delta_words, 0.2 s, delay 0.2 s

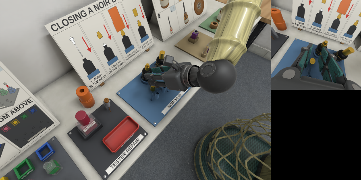R 62 439 355, -57 64 52, 67 0 74, 30. Base. Camera 524, -1 83 56, 100 2 0

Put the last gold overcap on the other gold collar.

R right 1 down 17 B500500500
